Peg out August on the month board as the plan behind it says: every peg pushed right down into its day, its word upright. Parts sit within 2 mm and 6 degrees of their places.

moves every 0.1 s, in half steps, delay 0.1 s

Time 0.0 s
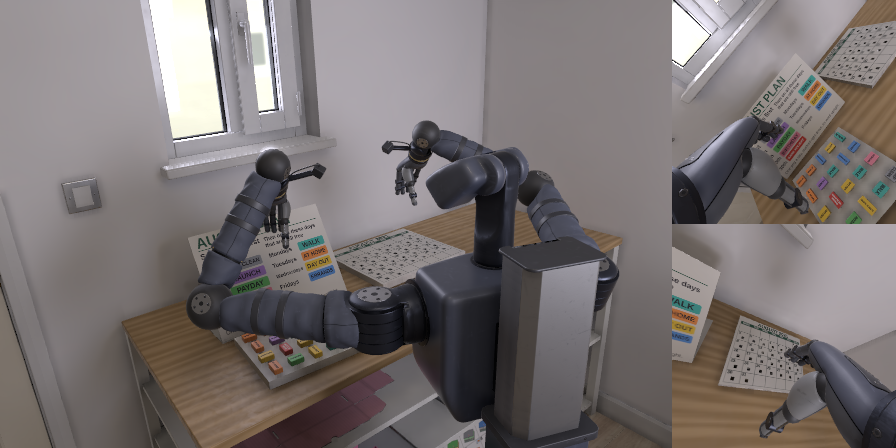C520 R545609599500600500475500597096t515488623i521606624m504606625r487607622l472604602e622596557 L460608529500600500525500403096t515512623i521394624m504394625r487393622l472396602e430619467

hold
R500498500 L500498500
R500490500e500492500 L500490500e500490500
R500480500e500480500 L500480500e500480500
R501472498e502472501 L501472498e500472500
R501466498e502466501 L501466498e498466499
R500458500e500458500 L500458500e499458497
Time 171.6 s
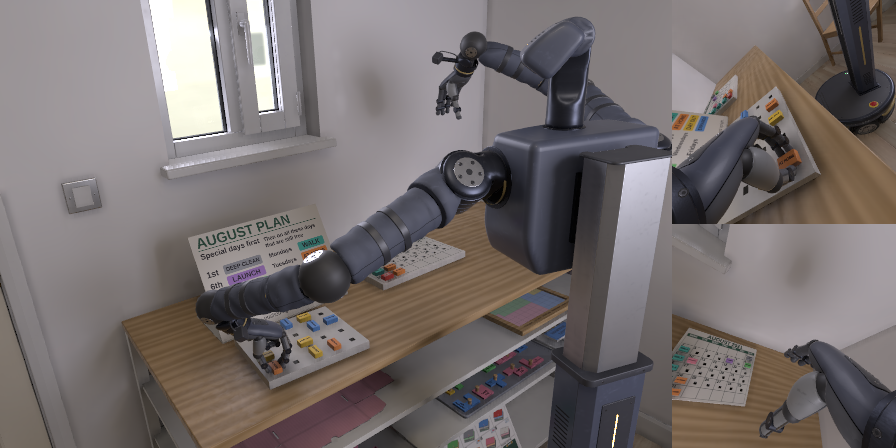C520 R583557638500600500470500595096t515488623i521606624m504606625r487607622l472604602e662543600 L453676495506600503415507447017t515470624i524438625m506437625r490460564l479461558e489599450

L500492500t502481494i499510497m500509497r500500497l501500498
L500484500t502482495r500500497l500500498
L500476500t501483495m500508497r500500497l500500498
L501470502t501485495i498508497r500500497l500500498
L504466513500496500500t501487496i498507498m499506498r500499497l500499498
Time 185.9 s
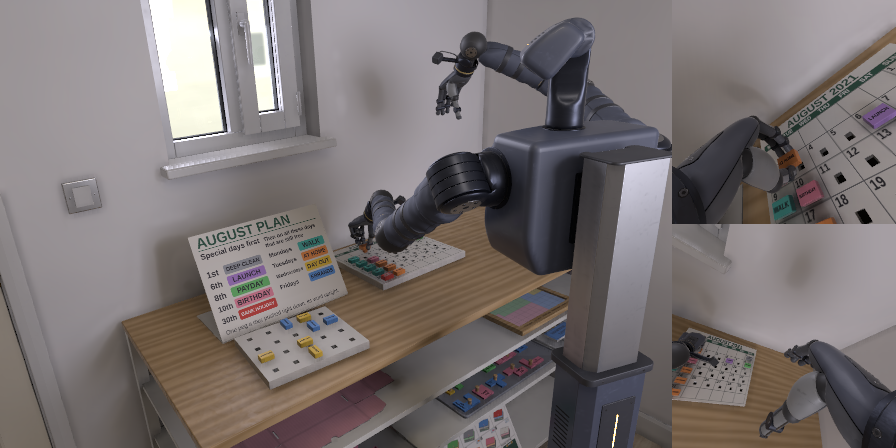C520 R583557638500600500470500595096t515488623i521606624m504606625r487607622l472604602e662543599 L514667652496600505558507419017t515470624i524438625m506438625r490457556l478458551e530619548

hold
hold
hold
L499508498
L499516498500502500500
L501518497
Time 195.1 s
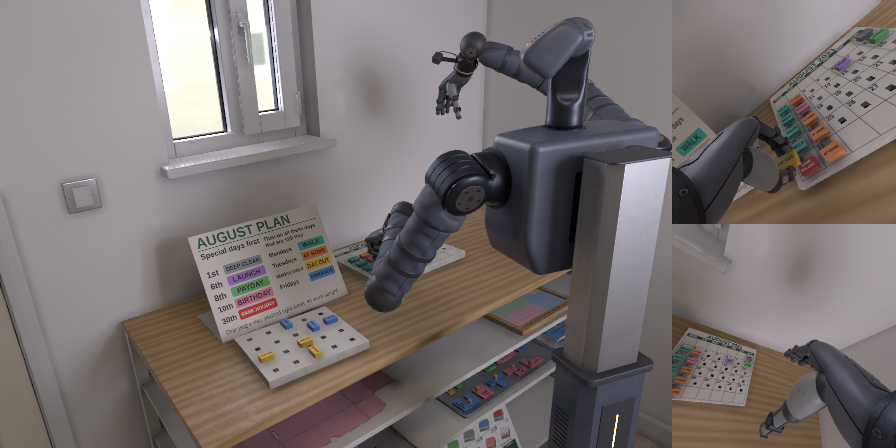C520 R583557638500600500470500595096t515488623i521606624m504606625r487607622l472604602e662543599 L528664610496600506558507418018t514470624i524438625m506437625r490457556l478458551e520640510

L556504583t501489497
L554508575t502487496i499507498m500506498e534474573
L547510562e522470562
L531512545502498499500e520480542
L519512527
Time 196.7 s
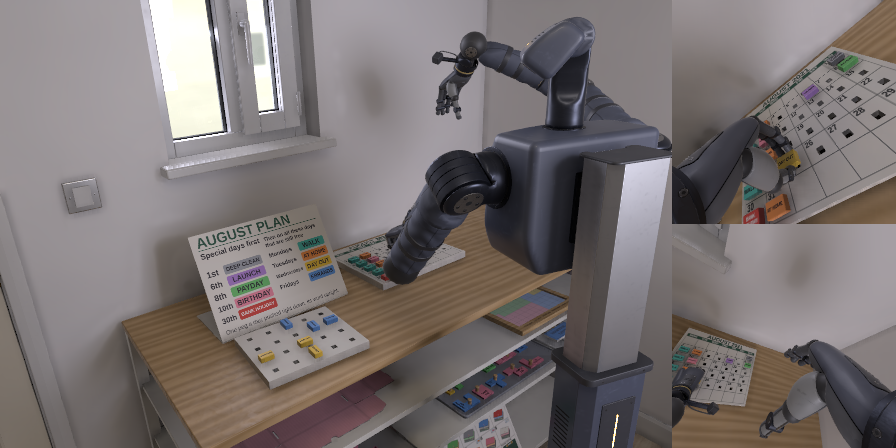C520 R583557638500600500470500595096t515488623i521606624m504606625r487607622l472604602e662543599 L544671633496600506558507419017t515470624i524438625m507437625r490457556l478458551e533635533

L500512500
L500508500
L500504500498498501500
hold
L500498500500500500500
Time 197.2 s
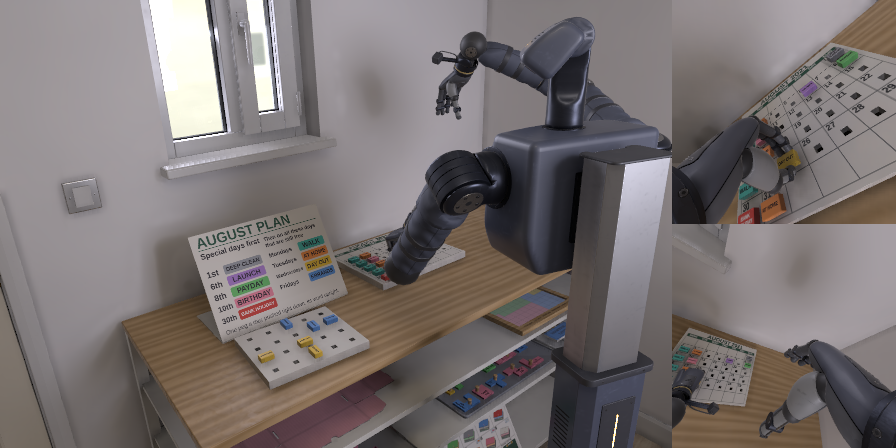C520 R583557638500600500470500595096t515488623i521606624m504606625r487607622l472604602e662543600 L544673633496600505559507419017t515470624i524438625m507437625r490457556l478458551e534635533

L500500500
L500506500
L500510500
L502510499
L502510499
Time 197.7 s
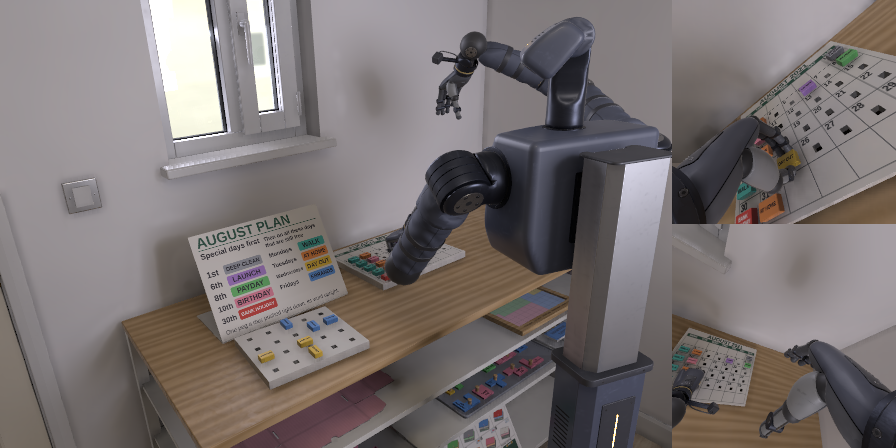C520 R583557638500600500470500595096t515488623i521606624m504606625r487607622l472604602e662543599 L544675633496600506559507419017t515470624i524438625m507437625r490457556l478458551e534635533

L499508498
L499504498t501491498i500505499m499505498
Lt500497499i500502499m500502499
L500500500t500501500i500499500m500499500
L500494500t500502500i499498500m500498500
L500484500t500503500i500497500m500497500
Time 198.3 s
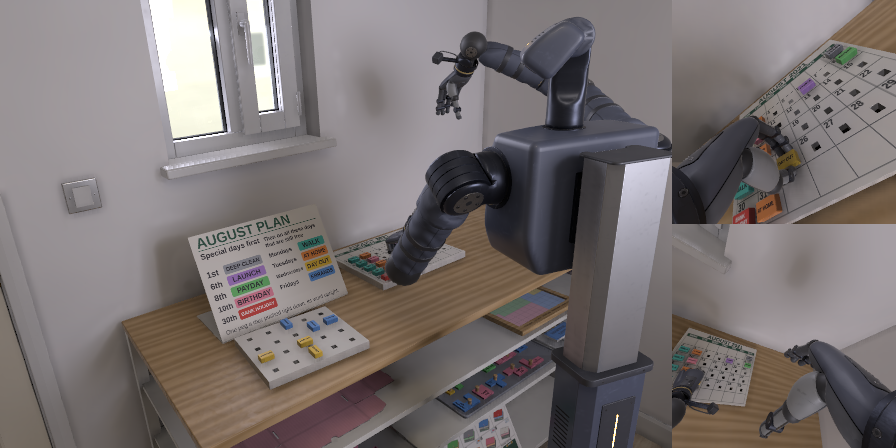C520 R583557638500600500470500595096t515488623i521606624m504606625r487607622l472604602e662543599 L544675633496600506559507419021t515472624i524436626m506436625r490457556l478458551e534635533

L500472500t500504500i500496500m500496500
L500464500t500503500i500496500m500496500r500501502l500501501
L500462500i500497500r500501504l500501504
L500464500l501502504
L500470500r500501506l500500504
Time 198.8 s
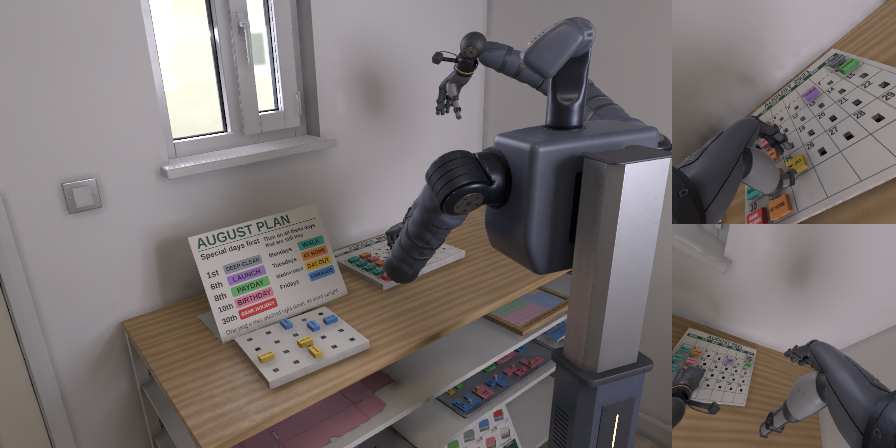C520 R583557638500600500470500595096t515488623i521606624m504606625r487607622l472604602e662543599 L544667633496600506559507419029t515475624i524431625m506431625r490458559l478460554e533634534

L500478500l500500502
L500486500r500501505l500500502
L500492500r500500502
Lr500500502l501500502
hold
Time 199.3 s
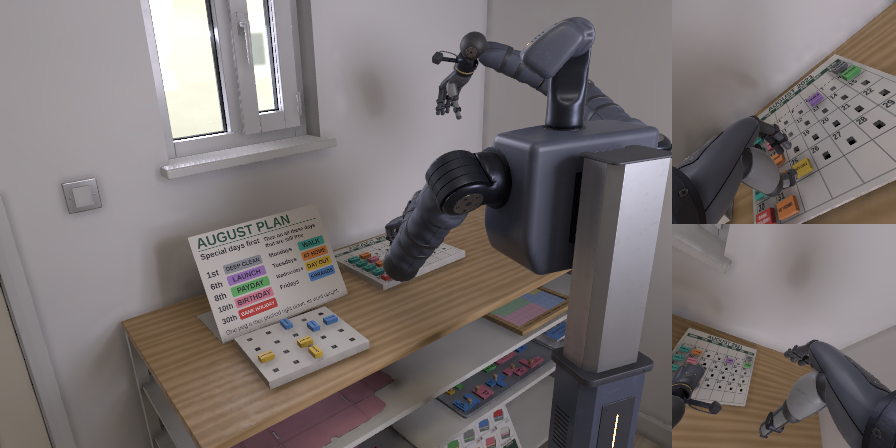C520 R583557638500600500470500595096t515488623i521606624m504606625r487607622l472604602e662543599 L544663633496600506559507419029t515475624i524431625m506431625r490459566l478460558e533633535

hold
R500496500 L500496500l500500501
R500482500e500482500 L500482500e494480502
R499464498e500466500 L500464500l500501501e494462502
R499452498e500454500 L499452498e498454501
R501450497e497454499 L501450497e500456500
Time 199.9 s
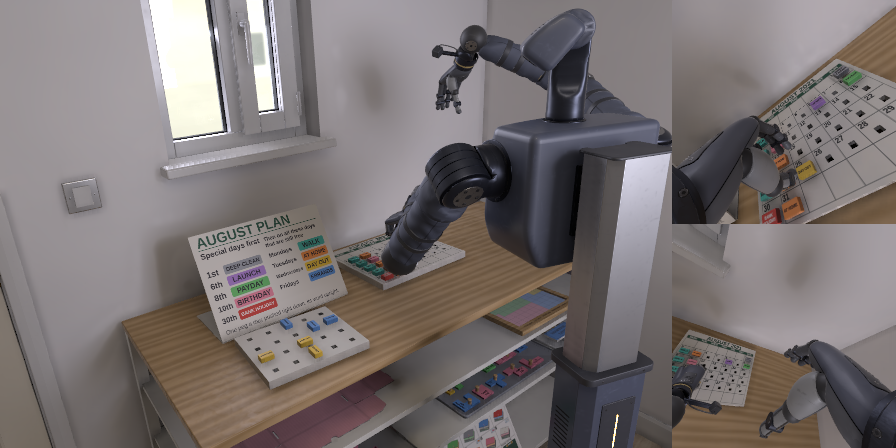C520 R583550638500600500470500595096t515488623i521606624m504606625r487607622l472604602e661537599 L544657633496600506559507419029t515475624i524431625m506431625r490459566l478461559e532627535

R502452499e499454498 L500452500l501500500e499456503
R500462500e500460500 L501462502e500460500
R500478500e503472503 L500478500e501468497
hold
R500500500
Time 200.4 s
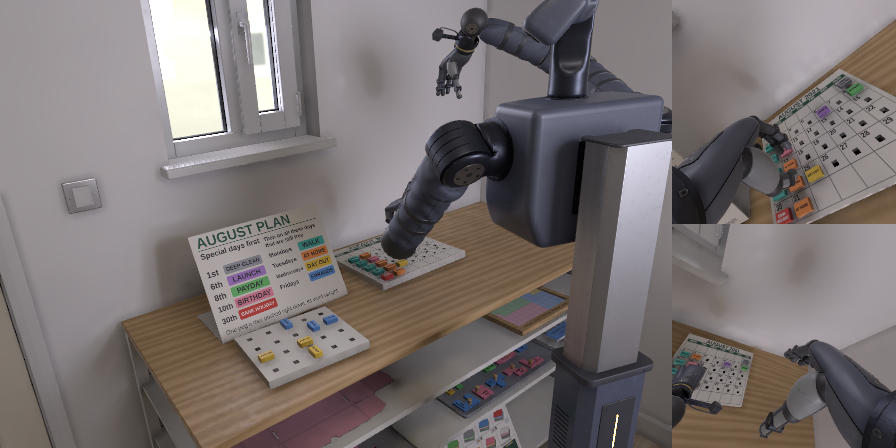C520 R583542638500600500470500595096t515488623i521606624m504606625r487607622l472604602e662528599 L544648633496600506559507419029t515475624i524431625m506431625r490459566l479461559e532618535

hold
L498498501
hold
L494498496500502500500
L484500490501506502500
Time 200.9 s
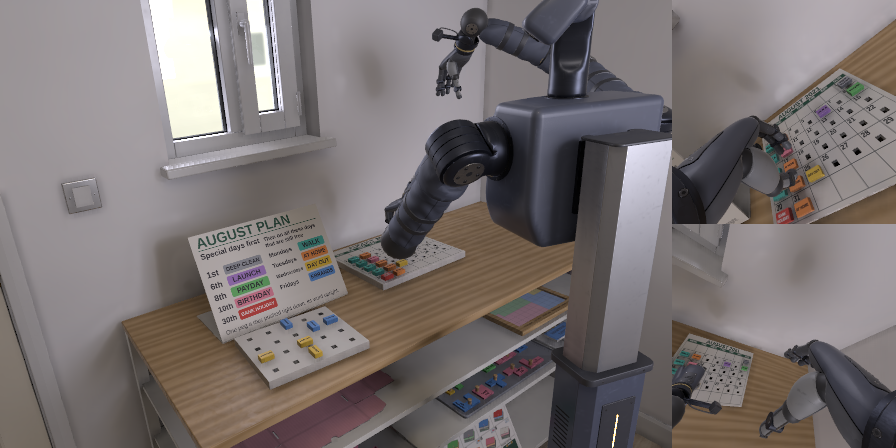C520 R583542638500600500470500595096t515488623i521606624m504606625r487607622l472604602e662528599 L544648633496600506559507419029t515475624i524431625m506431625r490459566l479461559e532618535

L466504479500512500500
L448506468500518500500
L430508458500524500500
L420508448500528500500
L416508441500530500500
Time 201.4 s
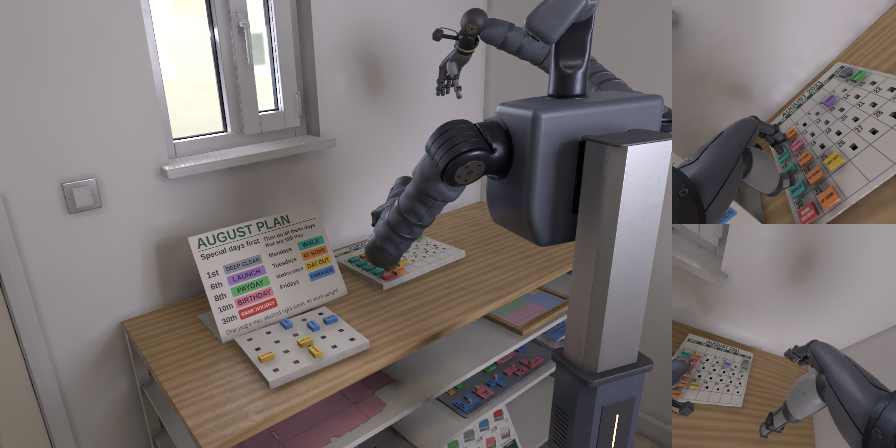C520 R583542638500600500470500595096t515488623i521606624m504606625r487607622l472604602e662528599 L529650623496600506542507410029t515475624i524431625m506431625r490459566l479461559e517619522

L417510437499532498500
L420510433499532498500e416468414
L423510430500532500500
L426510427500534500500
L429510424499534498500
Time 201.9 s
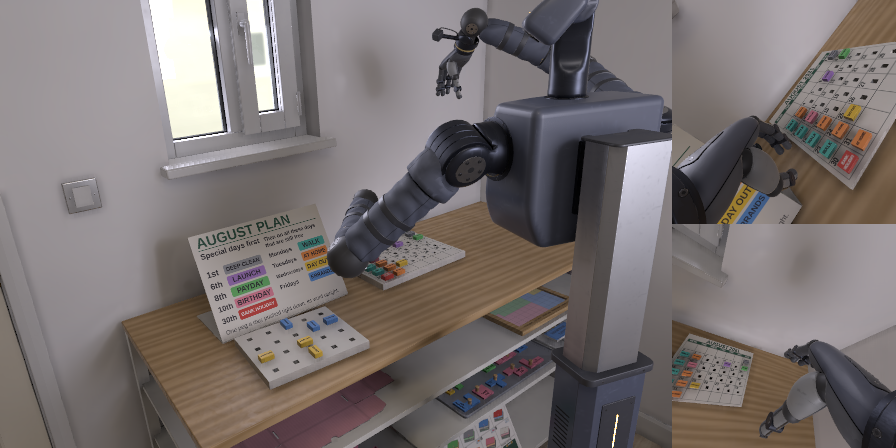C520 R583542638500600500470500595096t515488623i521606624m504606625r487607622l472604602e662528599 L507653605498600507513507401029t515475624i524431625m506431625r490459566l479461559e496610498

L433510421499534498500
L438512417499534498500
L442512418499534498500
L448510418500532500500
L456508422500530500500
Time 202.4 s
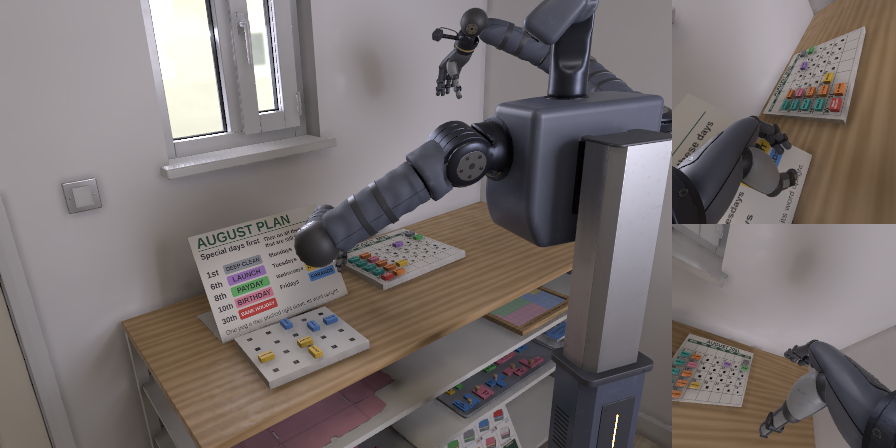C520 R583542638500600500470500595096t515488623i521606624m504606625r487607622l472604602e662528599 L492655585501600507484507401029t515475624i524431625m506431625r490459566l479461559e485596482

L463508424499530498500
L467508424499528498500
L470510426500528500500
L472510421500530500500
L474510414499530498500
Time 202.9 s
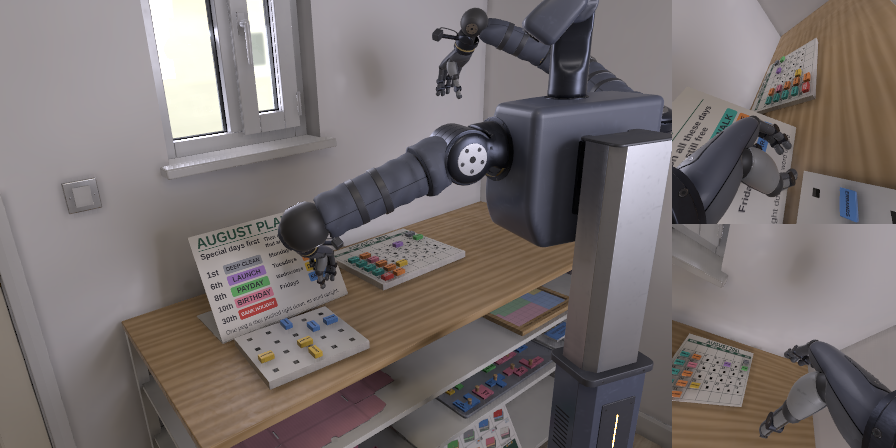C520 R583542638500600500470500595096t515488623i521606624m504606625r487607622l472604602e662528599 L482658562503600507456507410029t515475624i524431625m506431625r490459566l479461559e480579468

L476510407499532498500
L479510402500534500500
L483508402500532500500
L487510408498530501500
L493512408498530501500e510492467
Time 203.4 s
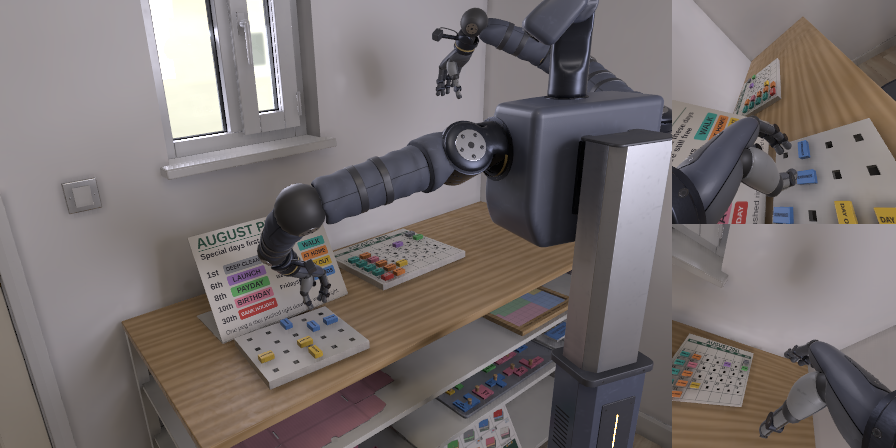C520 R583542638500600500470500595096t515488623i521606624m504606625r487607622l472604602e662528599 L476661536504600506432507427029t515475624i524431625m506431625r490459566l479461559e480568460

L496516403499530498500e523518453
L498522402499530498500e530534450
L499526412498526501500e529536459
L503526432498520501500
L504526455498514501500
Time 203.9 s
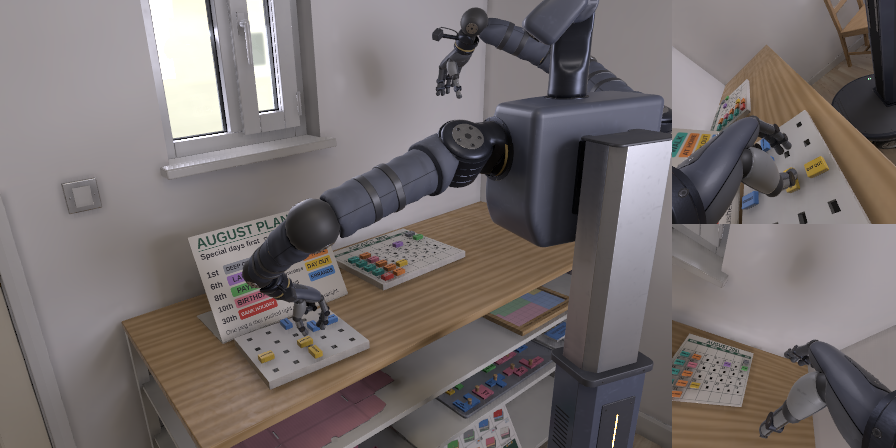C520 R583542638500600500470500595096t515488623i521606624m504606625r487607622l472604602e662528599 L475666515506600505417508444029t515475624i524431625m506431625r490459566l479461559e486574450

L503522476498508501500
L501516491
L499508498
hold
hold
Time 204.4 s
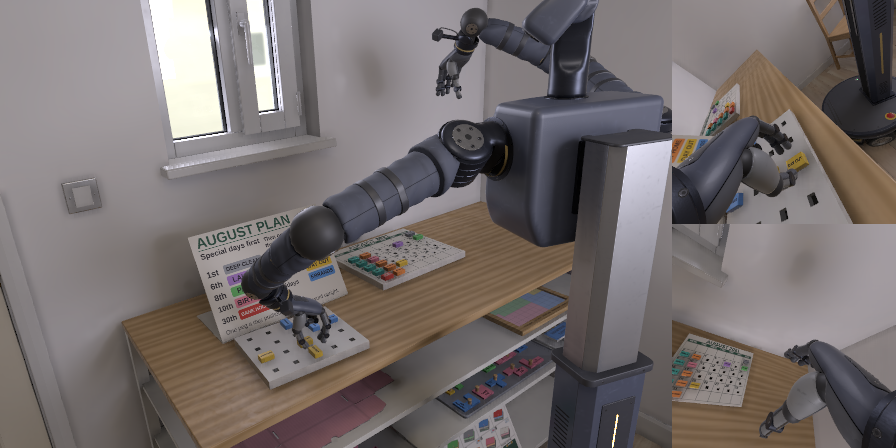C520 R583542638500600500470500595096t515488623i521606624m504606625r487607622l472604602e662528599 L476670510506600504415507448029t515475624i524431625m506431625r490459566l479461559e487577448

hold
hold
L502512499
L503522497
L501524497500498500500
L500520500t500497501i500505500m500504500
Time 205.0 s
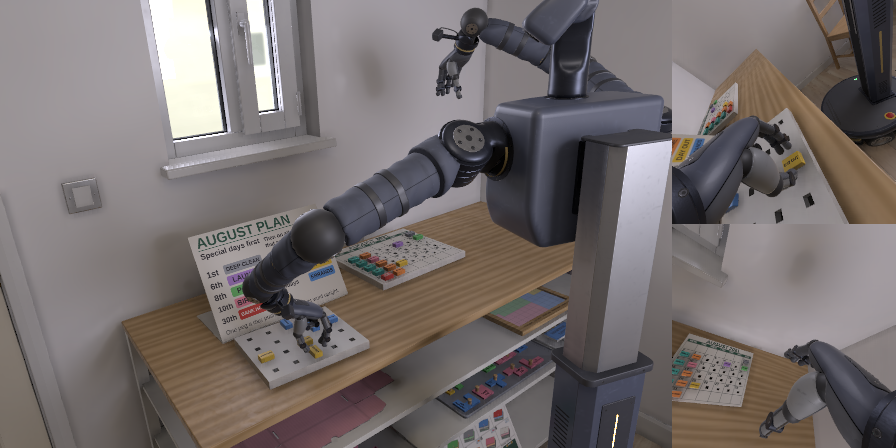C520 R583542638500600500470500595096t515488623i521606624m504606625r487607622l472604602e662528599 L476674509506600504415507448029t515475624i524431625m506431625r490459566l479461559e488580449

L500514500m500505500
L500508500t500496500i500506500m500505500
Lt500499500i500501500m500501500
Lt501491498i499504499m500503499r500500499l500500499
Lt502483495i499508497m499507497r500500497l500500497
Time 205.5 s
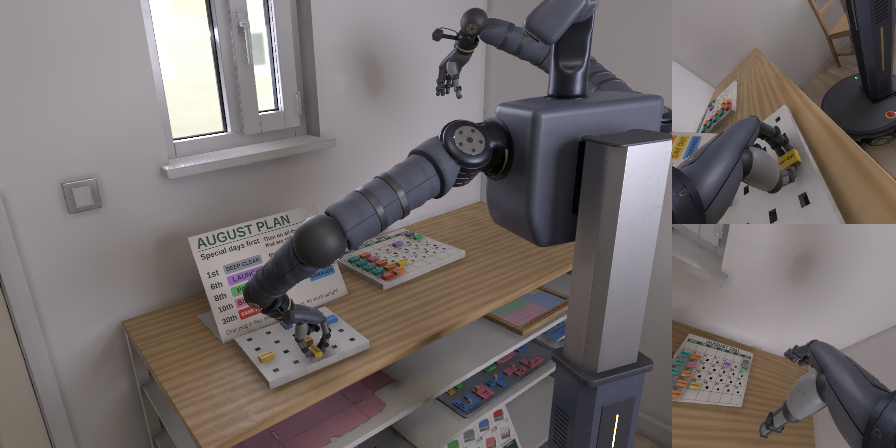C520 R583542638500600500470500595096t515488623i521606624m504606625r487607622l472604602e662528599 L476676510506600504415507448020t515471624i524436626m506436625r490460566l479461559e488582450

Lt502477492i498511496m499510495
Lt502480493r500500497l501499497
L502494499t502480493i498511496m500510496r500500497
L502486499i499511497l501499498
L500476500r500500497l500500498e494476496
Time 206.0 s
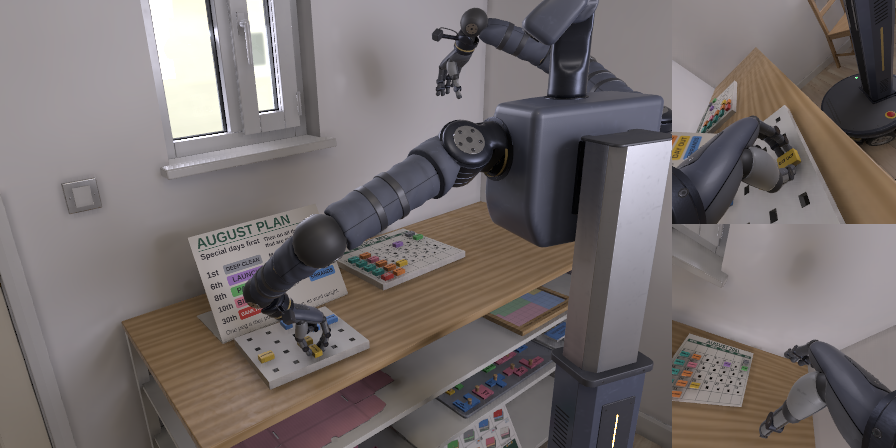C520 R583542638500600500470500595096t515488623i521606624m504606625r487607622l472604602e662528599 L476674509506600504415507448017t515469624i523437625m506437624r490460561l479460555e488580449

L501470502e492472496
L506464513499496498500t501482494m499509497r500499497l500500498
L512462525499492498500t501483494i499510497m499508497l500499498e505490488
L521468546500486500500t501484495i499509497r500499498e507502489
L531476564500480500500t501485495i499508497m500507497r500499498l500499499
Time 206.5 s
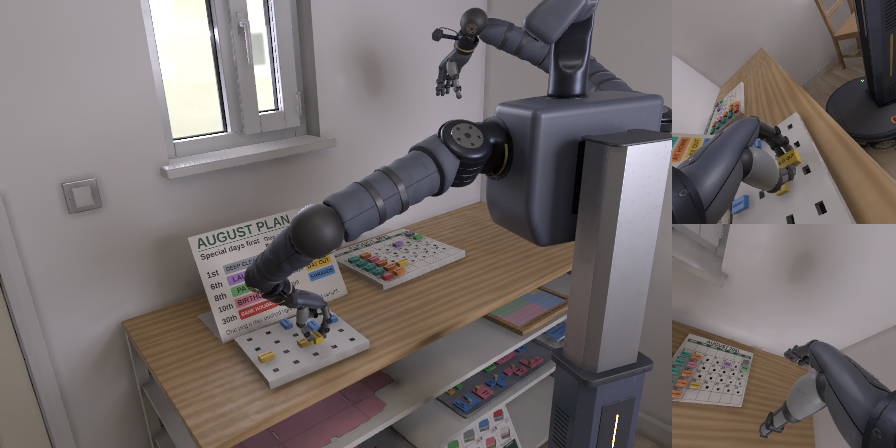C520 R583542638500600500470500595096t515488623i521606624m504606625r487607622l472604602e662528600 L479666515506600504418507443017t515469624i524438625m506437625r490459558l478459552e488576447

L538484580500476500500t501486496m500507498l500499499
L542492592500476500500i499507498m500506498r500499499
L543496595500478500500r500499499
L543498595502478499500m500507497
L543498595503480501500
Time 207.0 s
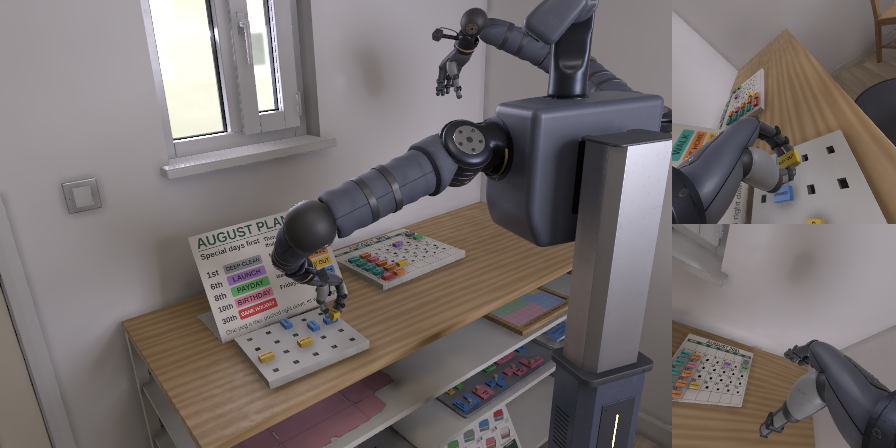C520 R583542638500600500470500595096t515488623i521606624m504606625r487607622l472604602e662528599 L489663536505600504431507428017t514470624i524438625m506437625r490457556l478458551e484576453

L545500595503482501500
L546500597502482499500t502487496m499506498
L546500597502480499500
L546498597500480500500
L546498597500480500500
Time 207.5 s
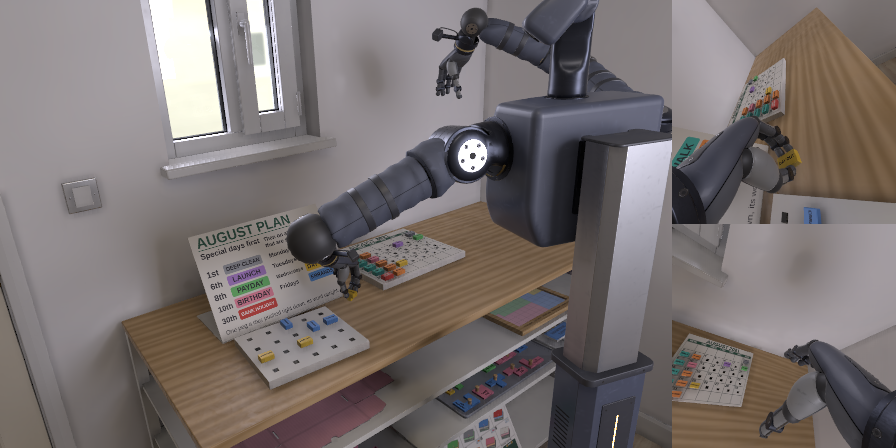C520 R583542638500600500470500595096t515488623i521606624m504606625r487607622l472604602e662528599 L502663565504600505446507416017t515470624i524438625m506437625r490457556l478458551e484590469

L544500597503480501500
L545500595503478501500
L545498593500476500500
L543498595500472500500
L545500595500468500500
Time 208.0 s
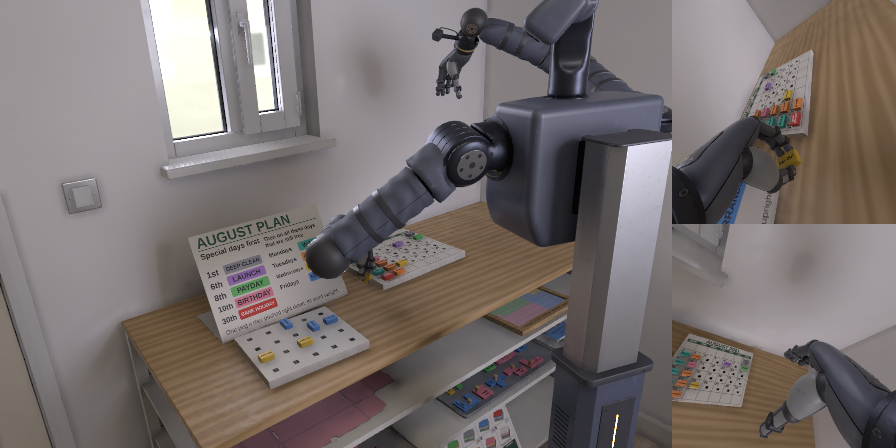C520 R583542638500600500470500595096t515488623i521606624m504606625r487607622l472604602e662528599 L512663588503600506463507407017t515470624i524438625m506437625r490457556l478458551e490603484

L545500595501466502500
L545498595503462501500
L545500593503458501500
L545500593501452502500
L545502593500448500500
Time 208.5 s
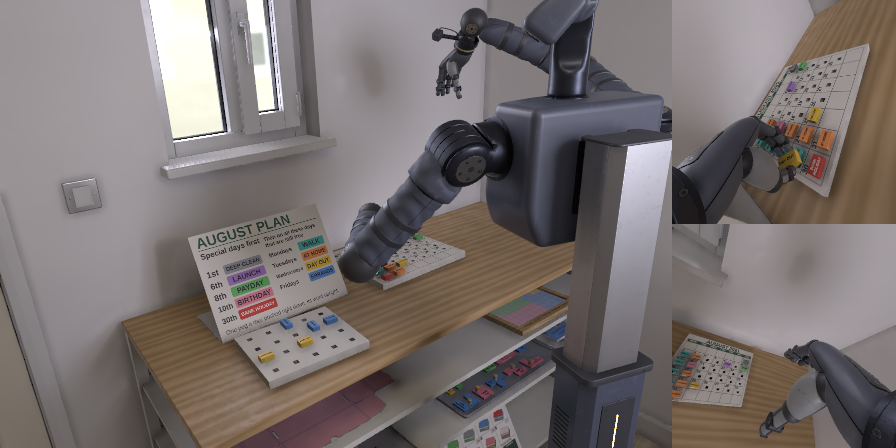C520 R583542638500600500470500595096t515488623i521606624m504606625r487607622l472604602e662528599 L526663617500600507502507400017t515470624i524438625m506437625r490457556l478458551e511620510

L542504592500442500500
L541508588499440503500e600502594
L537510574501446502500e586488586
L529512558501454502500e573482571
L519514538501466502500
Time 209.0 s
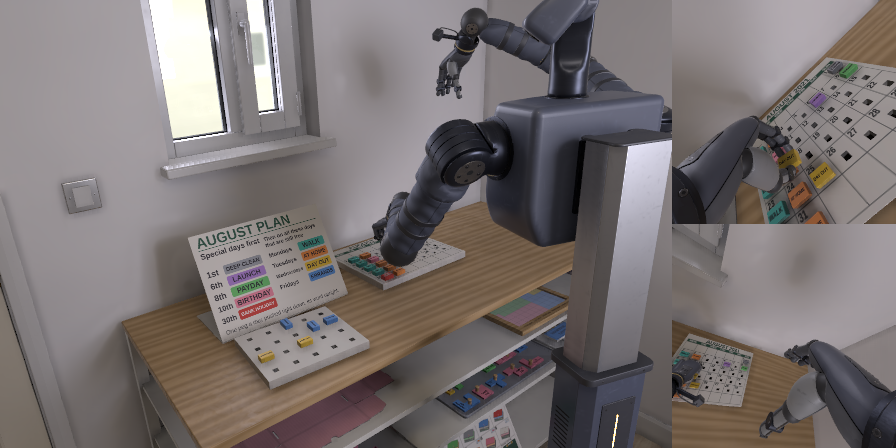C520 R583542638500600500470500595096t515488623i521606624m504606625r487607622l472604602e662528599 L536665639497600506550507413017t515470624i524438625m506437625r490457556l478458551e535620534

L511514522501478502500
L504514507
L500512500500496500500
hold
hold
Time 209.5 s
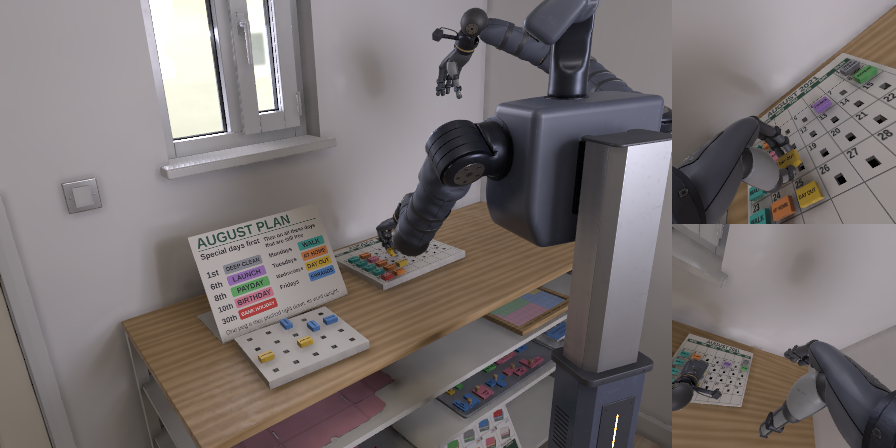C520 R583542638500600500470500595096t515488623i521606624m504606625r487607622l472604602e662528599 L537668642496600506558508419017t515470624i524438625m506437625r490457556l478458551e540618539

hold
L502510499
L501518497500498500500
L501518497
L500514500
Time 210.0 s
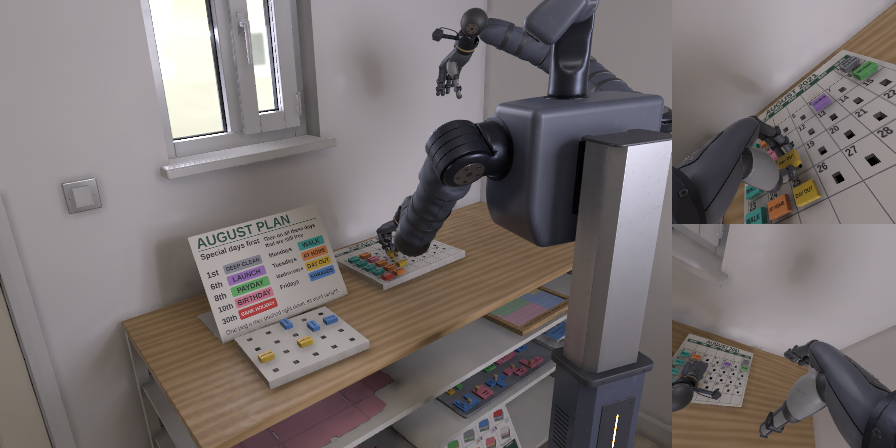C520 R583542638500600500470500595096t515488623i521606624m504606625r487607622l472604602e662528599 L537671641496600506559507420017t515470624i524438625m506437625r490457556l478458551e541618538

L500514500
L500514500
hold
hold
hold
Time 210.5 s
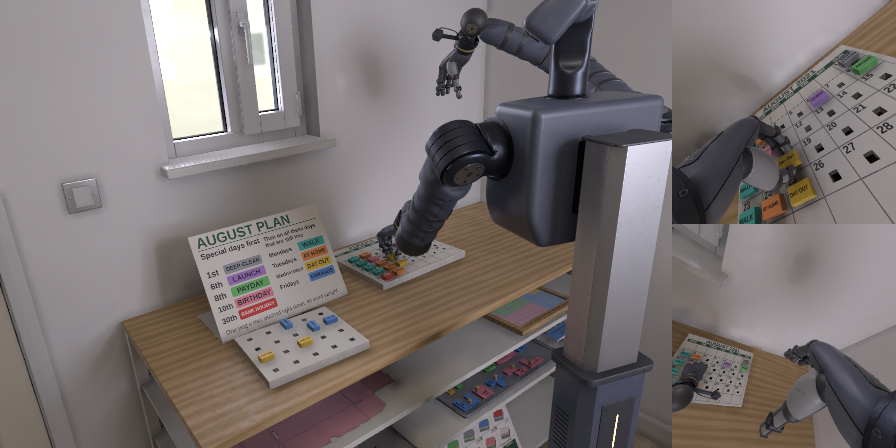C520 R583542638500600500470500595096t515488623i521606624m504606625r487607622l472604602e662528599 L537673641496600506559508420017t515470624i524438625m506437625r490457556l478458551e541618539

L500506500
L500512500
L500512500
L500510500
hold
L500504500t501489497i499506498m500505498
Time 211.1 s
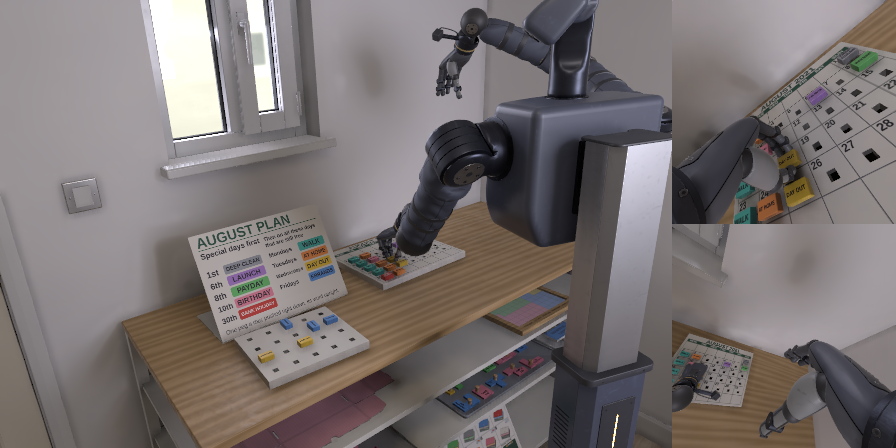C520 R583542638500600500470500595096t515488623i521606624m504606625r487607622l472604602e662528599 L537676642496600506559508420017t515470624i524438625m506437625r490457556l478458551e542618539

Lt500496499i499502499m500502499
L499500498t500501500i500499500m500499500
L499494498t500502500i500498500m500498500
L500486500t500503500i500497500m500497500
L500474500t500504500i500496500m500496500
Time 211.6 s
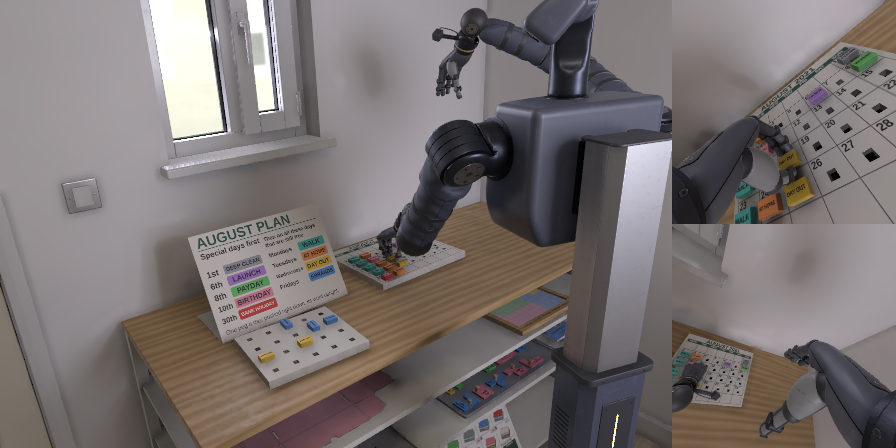C520 R583542638500600500470500595096t515488623i521606624m504606625r487607622l472604602e662528599 L537674641496600506559507420022t515472624i524435625m506435625r490457556l478458551e542618539

L499464498500498500500i500496500r500501502l500501501
L496462487500492500500m500498500r500503503
L491466471500484500500m500499500r500502506l501502505
L482472451498474501500r500501504l501501503
L472478433498462501500r500500503l501501506e488522464
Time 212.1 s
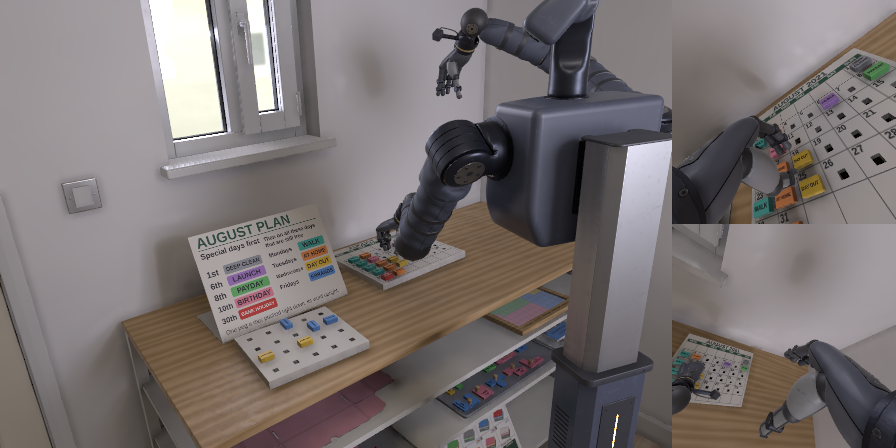C520 R583542638500600500470500595096t515488623i521606624m504606625r487607622l472604602e662528599 L536666637495600506566508425029t515475624i524431625m506431625r490460560l478460554e540620536

L465486417500452500500r500500502e474520458
L459494406500446500500r500500502l500501504e477520455
L452498404498442501500r500500502
L448500405498442501500r500500502
L449502407498442501500r500500502
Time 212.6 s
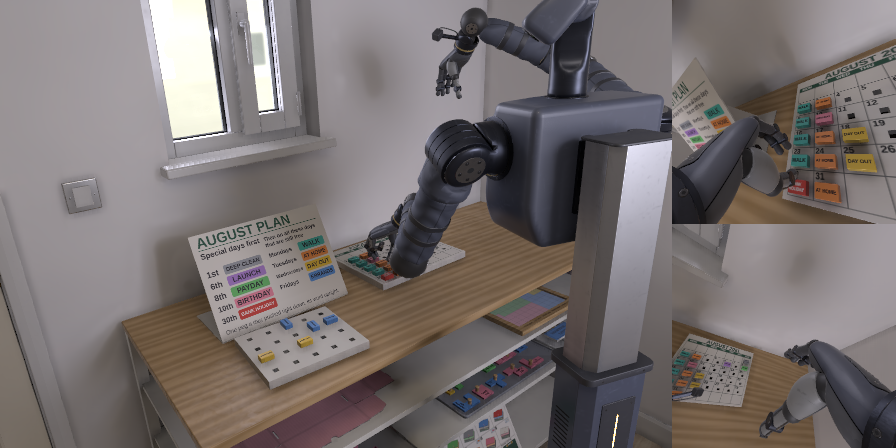C520 R583542638500600500470500595096t515488623i521606624m504606625r487607622l472604602e662528599 L525663614493600503593507463029t515475624i524431625m506431625r490460564l479461560e536626525

L447502408498440501500
L443502409498440501500
L440502410498442501500
L436500413498442501500e490508474
L436500413498440501500e488506476
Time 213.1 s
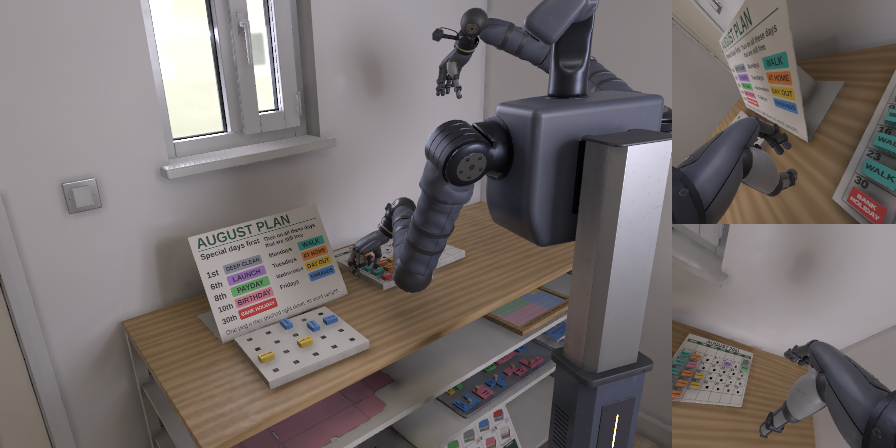C520 R583542638500600500470500595096t515488623i521606624m504606625r487607622l472604602e662528599 L508663587493600499597507522029t515475624i524431625m506431625r490460566l479461560e536631513

L435500416498440501500e513508483
L433500416498442501500e544512494
L435502416498442501500e555510508
L435502416498440501500e545502517
L433502415498442501500e529496524
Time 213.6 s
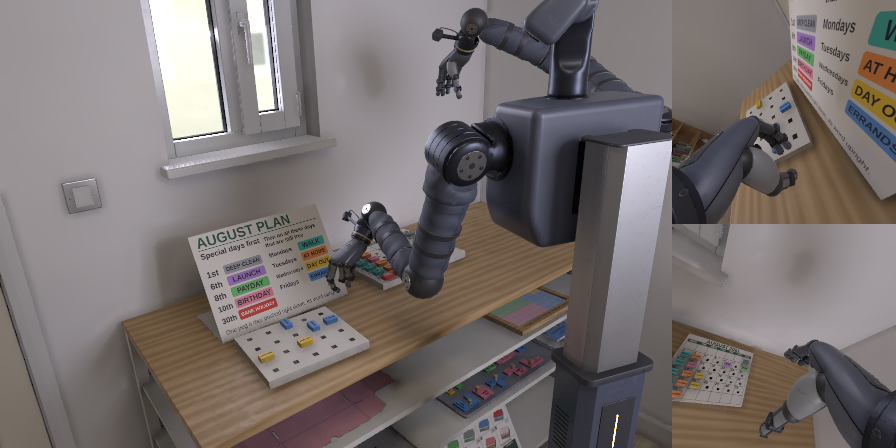C520 R583542638500600500470500595096t515488623i521606624m504606625r487607622l472604602e662528599 L492663566495600496575507565029t515475624i524431625m506431625r490460566l479461560e543633511

L431502415498442501500e512492530
L431502417498442501500e496488535
L431502417498442501500e483484537
L431500417498442501500e470480537
L432500419498442501500e456476533
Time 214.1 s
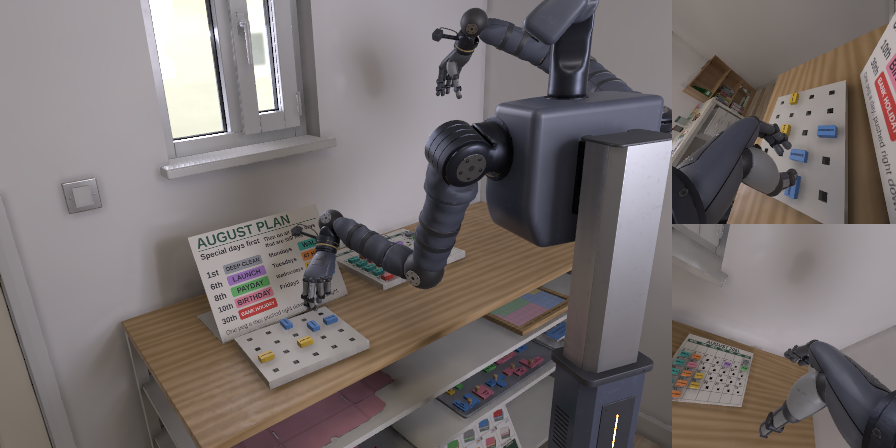C520 R583542638500600500470500595096t515488623i521606624m504606625r487607622l472604602e662528599 L472663541499600493525507597029t515475624i524431625m506431625r490460566l479461560e543629521

L434500418498442501500e445472530
L431502415499442503500e438464535
L433506415501442502500e429454535
L438510417500444500500e419448530
L444514425498450501500e417448516
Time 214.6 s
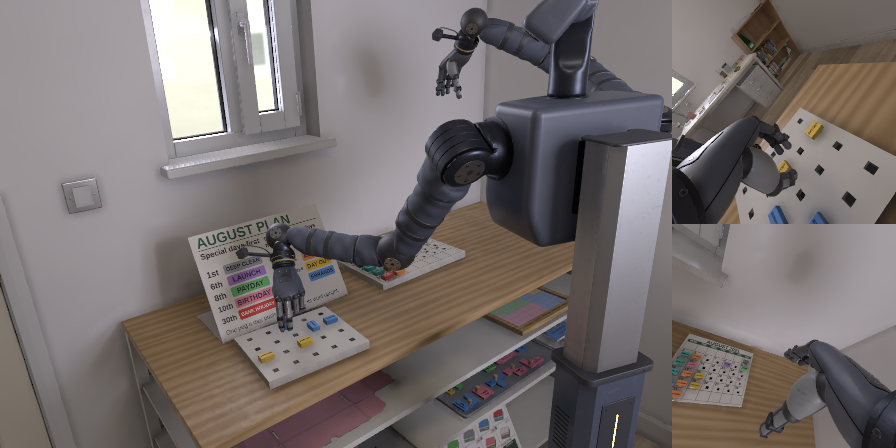C520 R583542638500600500470500595096t515488623i521606624m504606625r487607622l472604602e662528599 L456664520502600493476507597029t515475624i524431625m506431625r490460566l479461560e529622528

L452518436498458501500e421452502
L466518454500470500500e439462494
L480518471500480500500e461476489
L491514486
L499508496
